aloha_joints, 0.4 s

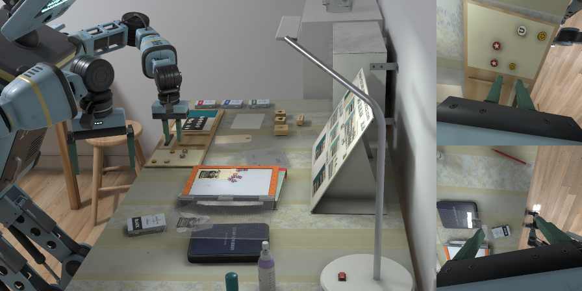R joints 141 66 -94 114 -76 102 -61, 437 -337 253, -2 -2 -100, -94 -35 2, 110. L joints 128 62 -116 123 83 -73 -28, 416 294 51, -1 1 -100, -100 -1 1, 29. Torso joints 371. Base. Camera 936 -1486 808, -19 90 -40, 98 17 -7
[2.239, 1.081, -2.027, 2.149, 1.451, -1.275, -0.495, 0.26, 2.464, 1.147, -1.647, 1.998, -1.320, 1.777, -1.059, 1.00, 0.371, 0.000, 0.000, 0.000]

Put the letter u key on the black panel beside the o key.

[2.180, 0.805, -1.995, 2.133, 1.438, -1.241, -0.229, 0.26, 2.458, 1.147, -1.650, 2.001, -1.324, 1.771, -1.058, 1.00, 0.374, 0.000, 0.000, 0.000]
